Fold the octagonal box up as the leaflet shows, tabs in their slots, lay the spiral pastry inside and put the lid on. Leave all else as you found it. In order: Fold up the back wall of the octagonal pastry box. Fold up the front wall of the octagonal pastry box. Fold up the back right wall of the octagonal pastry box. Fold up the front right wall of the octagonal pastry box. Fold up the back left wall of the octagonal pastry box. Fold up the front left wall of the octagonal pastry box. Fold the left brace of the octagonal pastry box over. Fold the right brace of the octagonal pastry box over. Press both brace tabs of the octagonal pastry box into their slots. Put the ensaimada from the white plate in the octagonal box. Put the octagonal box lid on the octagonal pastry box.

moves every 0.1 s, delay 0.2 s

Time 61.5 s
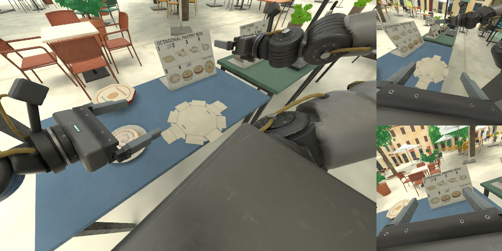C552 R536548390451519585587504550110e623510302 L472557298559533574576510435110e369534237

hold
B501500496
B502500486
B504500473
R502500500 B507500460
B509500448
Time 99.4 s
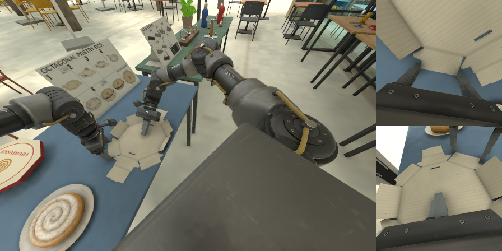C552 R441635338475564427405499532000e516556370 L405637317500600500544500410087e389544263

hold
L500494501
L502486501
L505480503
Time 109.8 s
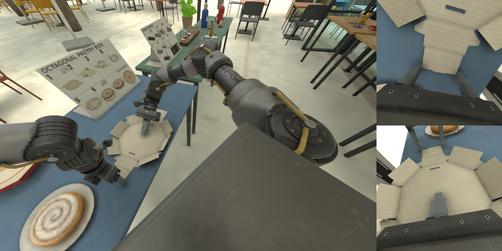C552 R441635338475563427405499532000e516557370 L424636285498600494595500468082e383536256

L502487506481500507500e546488528
L503483509483500506500e552482526
R502510501 L505478516490500504500
L508475524
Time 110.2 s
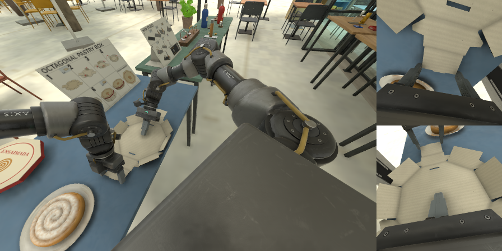C552 R441635338475563427405499532000e516557370 L424632286490593465595499469082e399533268

L511475533505501498500
L513478540511501496500
L515487545516501494500
L516497547518500493500
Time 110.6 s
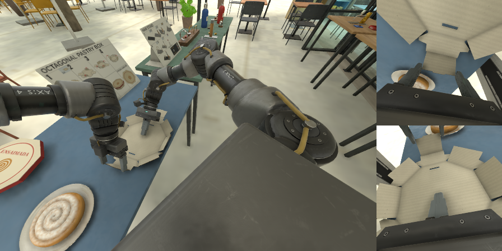C552 R441635338475563427405499532000e516557370 L427622296488593465595500469082e412526272

L513508543519500493500
L508512530515500495500
L503509515508500497500
L500503505
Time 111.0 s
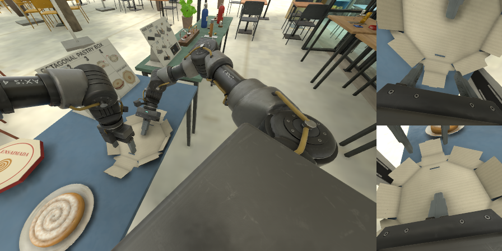C552 R441635338474563427405499532000e515557370 L433621312496599488595500468077e410524271

hold
R500501501500500500500
hold
hold
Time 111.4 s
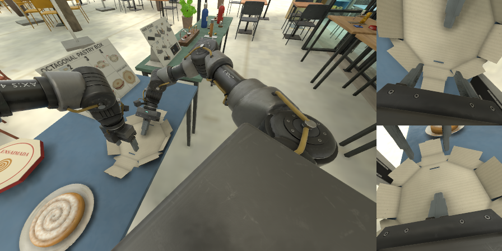C552 R441635338474563427405499532000e516557370 L434622315498600492595500468077e408526271

hold
hold
L500498500500500500522
L498496498
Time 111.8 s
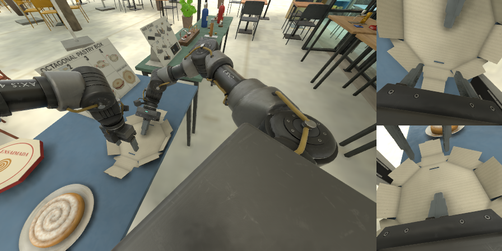C552 R441635338474563427405499532000e516557370 L434622314498600492595500468077e409526271

L494497483501500500500
L488500466503500499500
L484501456504500499500
L483501454504500499500
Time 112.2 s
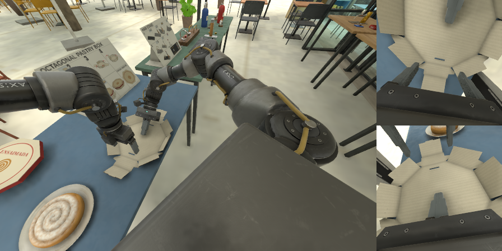C552 R441635338474563426405498532000e516557369 L432621310498600493595500468099e406525269

L485501455504500499500
L487502459503500499500
L492501473
L496501490500500499500
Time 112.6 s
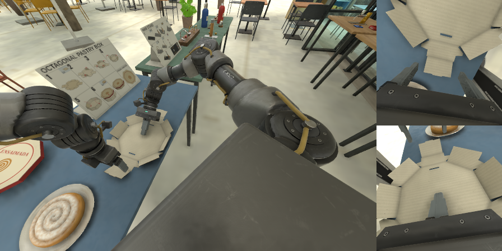C552 R441635338474563427405499532000e516557370 L426622292499600499595501468099e390523257

hold
L500500501
hold
R500504500 L500503500
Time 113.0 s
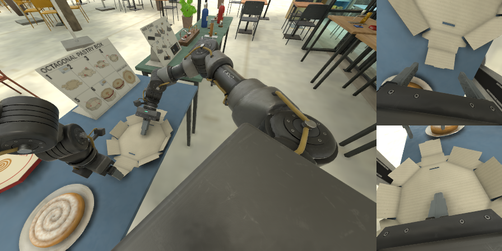C552 R441635338474563427405499532000e516557370 L425622287500600500595500468099e384523252

R500509500 L501508501
R500512500 L501513501
L500517502e502510506
R502512501 L500517501
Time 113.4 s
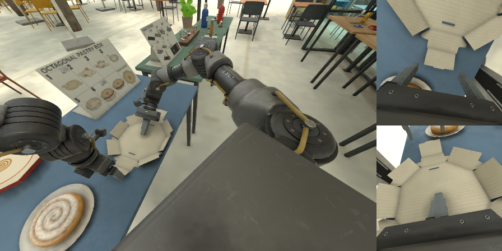C552 R440635338474562426405498532000e516557370 L425624288500600500595500468099e384524253

L499513502
L499508501
hold
L499502502500499500479
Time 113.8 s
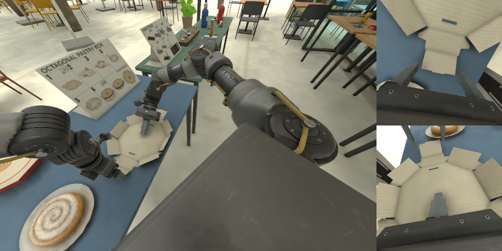C552 R440635339474562426405497531000e515558370 L425629288500600500595500468099e384528255

L499501502
L499500502500500500500
hold
L500500501
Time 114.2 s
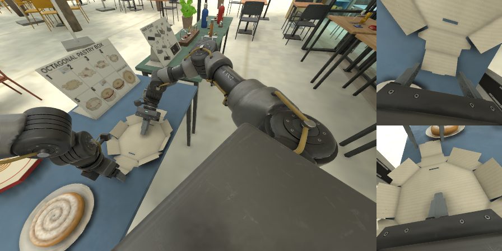C552 R440635339474562426405497531000e515558370 L425630288500600500595500469084e384529255

hold
L500501501500500500495
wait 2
L501498504492500502500
L501495506484501505500
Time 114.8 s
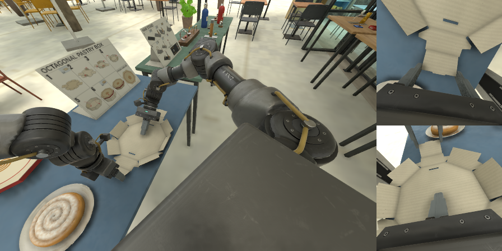C552 R440635339474562426405497531000e516558370 L425630288500600500595500469082e384529255

L502493508480501507500
L502493509481501507500
L502493509481500507500
L503492511483500506500
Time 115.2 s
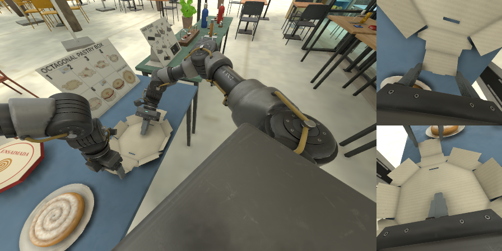C552 R440635339474562426405497532000e515558370 L425628289493598479595500469082e394527263

L507487523494500502500
L512483537507500498500
L515487546515501495500
L516496548519501494500
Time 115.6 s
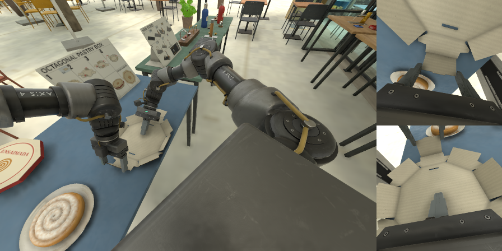C552 R440635339474562426405497531000e515558370 L427624294488592462595500469083e411527273

L514508544519500493500
L512517537519500493500
L509522528520500493500
L506524520520500493500
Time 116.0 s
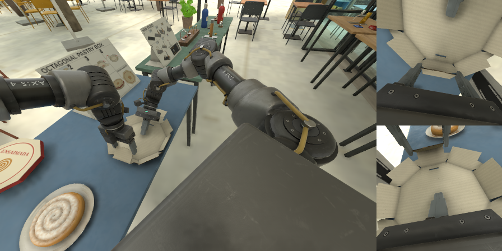C552 R440635339474562426405497532000e515558370 L433622313495599487595500469083e411526272

L503522512520500493500
L502520506518500494500
L499519498
L497518493502500499500e491509496
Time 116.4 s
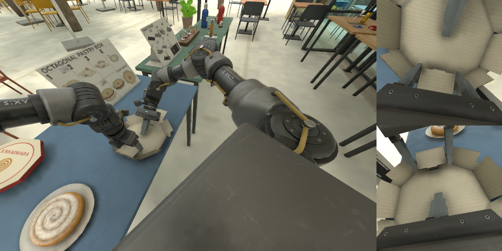C552 R440635339474562426405497532000e516558371 L435631319504599512595500469083e400533269

L498508497
L500495502498500500515
L500478502498500500500
L498464498495500501500
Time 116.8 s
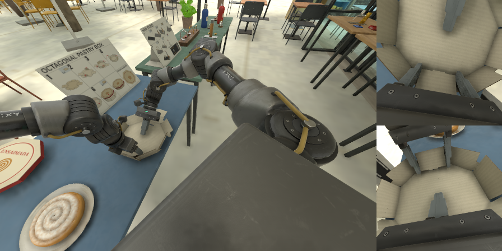C552 R440635339474562426405497531000e515558370 L434634316505598517595501469082e394536266

L496458493490500503500
R502510500 L496460493487500504500
R503499505 L499472500496500501500
R505485510502500498500 L502485509508500497460
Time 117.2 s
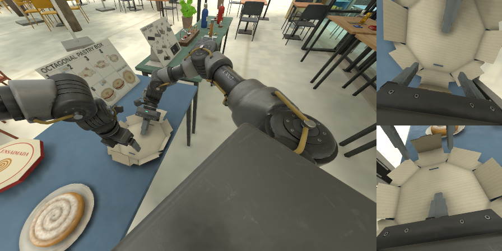C552 R440635339474562426405497531000e516558370 L434620315502600508595500468098e397526265

R504475515509500496500 L503499514515500495460
R506472520516500494540 L505506516518500494460
R510480527520500493540 L507510518519500493460
R513489534520500493540 L507511520519500493460
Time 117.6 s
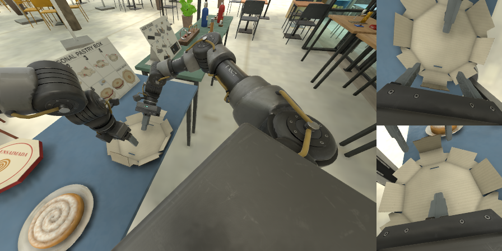C552 R443628342476568431405499532000e518551370 L435614317506598518595500468082e396521261

R513497538520500492540 L507512520518500494460e481523493
R513501540520500492540 L507511520518500494460e482525493
R513502539520500493540 L507510519519500494460e483528493
R514502539521500493540 L506511518518500494460e483534493
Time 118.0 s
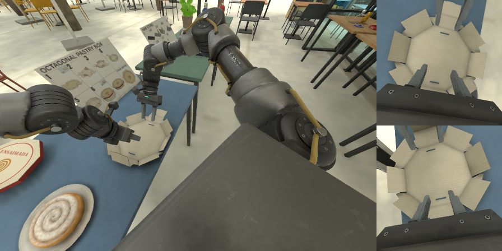C552 R447624356484587453405499532052e516537368 L438619325514590542595500468058e388530258

R513503539521500492500e490489494 L504522512511500496460e488536496
R513504540520500492500e490495495 L501533505505500498460e494535500
R513509538520500493500e490502497 L500533501
R513511535519500493500e492505498 L500525500
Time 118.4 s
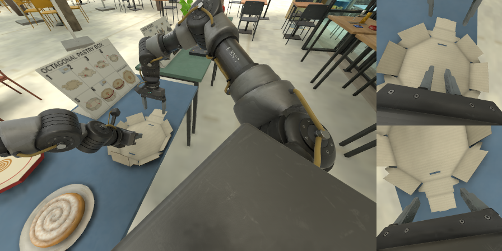C552 R453625373493598479405500532099e512530365 L440626332519579558595500468019e382543256

R508507521512500495500 L501516499
R503503508 L500511499
hold
L499505499
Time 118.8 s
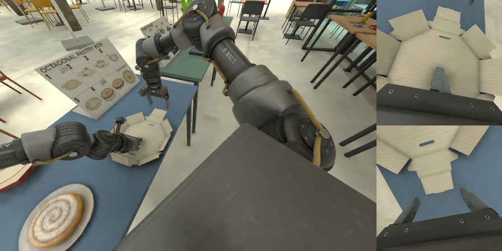C552 R456628384500600500405500532099e509530364 L439635332519578559595500469000e381552256

hold
hold
hold
R500508500500499500500 L500508499
R500515500 L500511499
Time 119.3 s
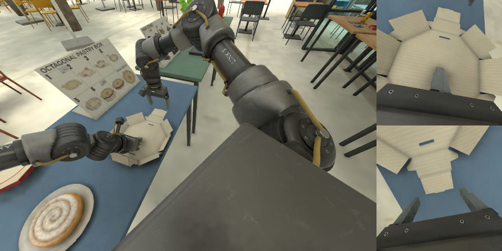C552 R456628384500600500405500532099e508530364 L439635332520578560595500469000e381552256

R500520501 L499512499
R499519501
R499516502
R499511501
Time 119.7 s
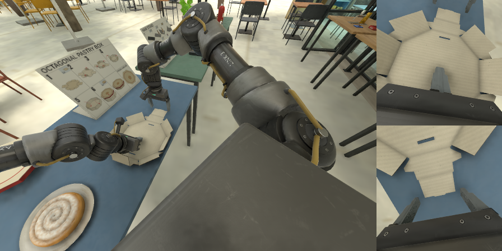C552 R456634384500600500405500531099e508534365 L439635332520577561595501469000e380553256

R499506501
R499503501500500500479
hold
hold
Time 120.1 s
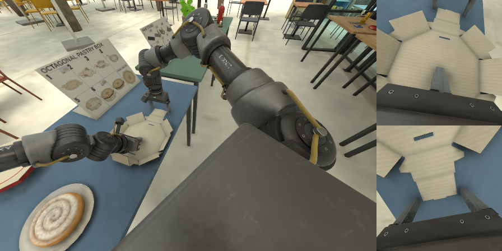C552 R456637385500600501405500531099e507536365 L439635332520577561595501469000e380553256

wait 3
R499502501500500500495
hold
hold
R499499501507500497500e498500499
R499495500515500495500
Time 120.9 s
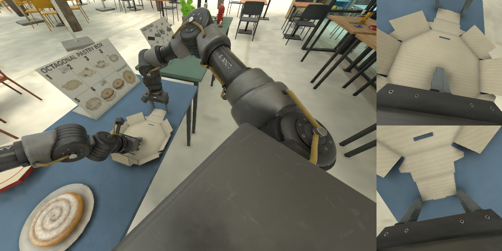C552 R456637384500600501405500531082e507536365 L439635332520577561595501469000e380553256

R499492500519500493500
R498491498519500493500
R498488496519500493500
R496484492517500494500
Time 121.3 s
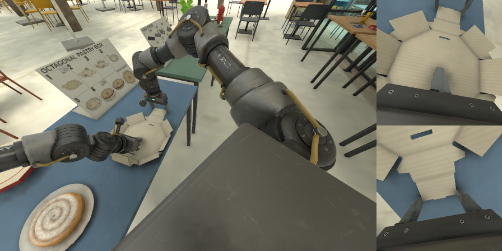C552 R456635384506598518405500531082e503535363 L439635332520577561595501469000e380553256

R494479486510500496500
R492476478
R489475469494500501500
R486479462488499504500
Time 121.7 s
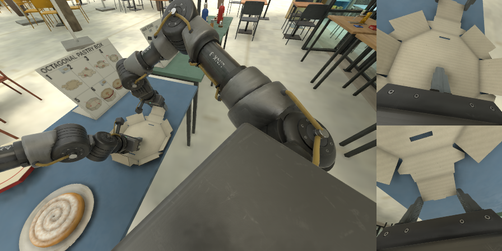C552 R456629382513590541405500531083e494529357 L439635332520577561595500469000e380553256

R485487457484500505500
R484498456482500506500
R486509460481500506500
R488517467480500507500
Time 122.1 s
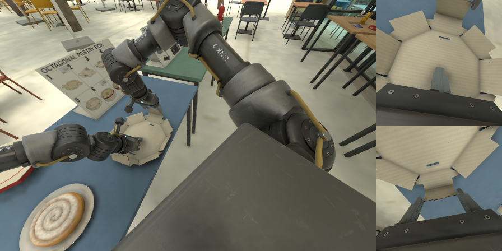C552 R451620367509595529405500531083e495523355 L439635332520577561595500469000e380553256

R491522476480500506500
R494523484480500506500
R497522492481500506500
R499520498483500506500
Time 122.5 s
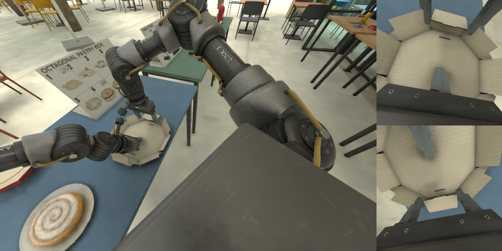C552 R446625353501600503405500531083e500529360 L439635332520577561595500469000e380553256

R501519505491500503500
R503518510498500500500
R501508506501500499500
R500495501501500499516
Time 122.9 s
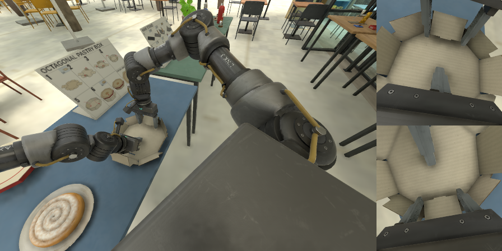C552 R446632351494598483405500531083e506537365 L439635332520577561595501469000e380553256

R500478501502500499500
R501465505504500498500 L499510499
R502458509510500496500 L499501498
R502460511514500495500 L499492497
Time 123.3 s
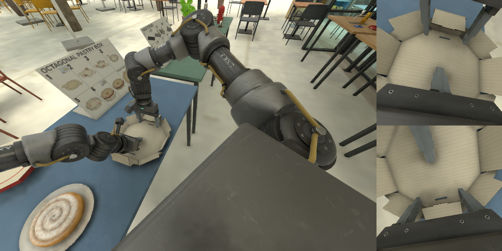C552 R446632353495599485405500531091e507536365 L439635332520577561595500469000e380553256

R501474507511500496500 L499490497
R501489502505500498500
hold
hold
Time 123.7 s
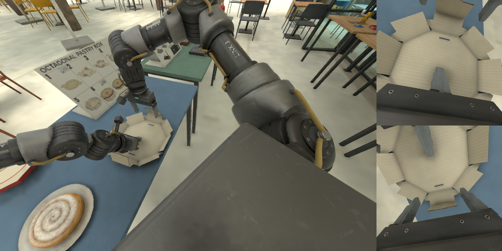C552 R447615356500600500405500531099e505523360 L439632331520578559595500468000e381550256

R500501501
hold
hold
R500500499
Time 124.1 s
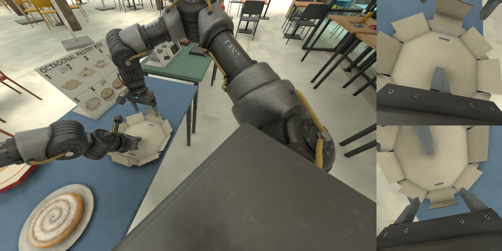C552 R447615356500600500405500531099e505523359 L439632331519578559595500468000e381550255

hold
hold
hold
R501497502 L498490499498492499500
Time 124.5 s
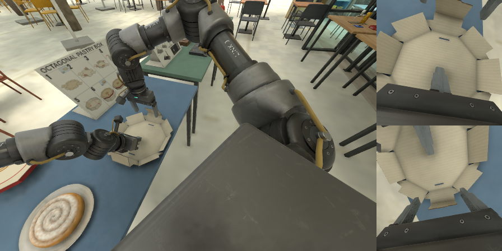C552 R447615356500600500405500531099e505523359 L439632331519578559595500468000e381550256

R502494506500501500500 L497480497497484499500
R502492508498507503500 L497473497496480499500
R502494508497513506500 L497474496496480498540
R502496509496517508500 L496474496496479498540
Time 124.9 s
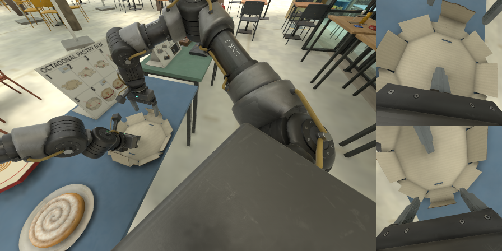C552 R448613357500600501405500531099e506522360 L439628330514579559598498479000e383546257

R502497510496518508460 L496475495496480498540e521469510
R501497510496518508460 L495476492496480499538e521467508
R501498510496518508460 L493478487496479499500
R502499510496518508500 L492482481496479498500
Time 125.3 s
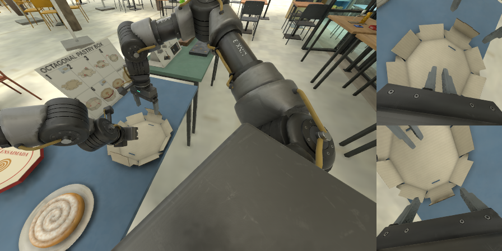C552 R448611360491599496414494551099e514524364 L437618329500582557600495507022e389535260

R502499511496518508500 L489487478496479498500
R501499511496518508460 L488494475496480498500
R501500511497517508463 L489498474496480498500e513480500
R501500511497517507500 L489500473496480499500e516476500
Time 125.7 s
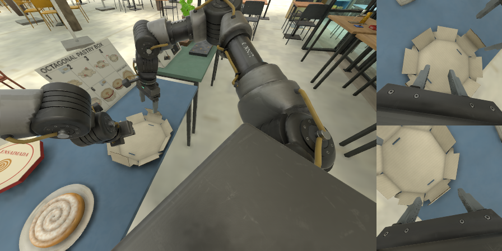C552 R449611364480598495428489569089e524528368 L434611323488585552595494532045e395525262

R502500511496517507500 L488500473496480499500e516479500
R502501511496518508500 L489501473496480498500e515479498
R502503511496518508500 L488502472496479498500e513481498
R501504510496518508500 L488503472496479498500e509488499
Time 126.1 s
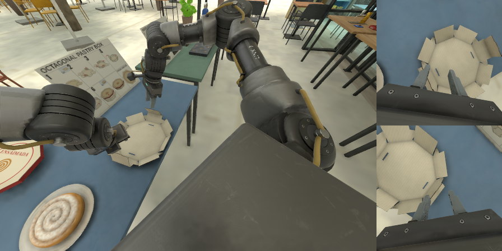C552 R449611369468595496451487586045e532532370 L429610311476588541580494560045e400516261

R501504510496518508500 L490505473496480498500
R501506510496518508500 L490511475495480498500e506501503
R501507509497517508500 L492516478496480498500e510499505
R501508508497517508500 L494520481496480498500e510504508
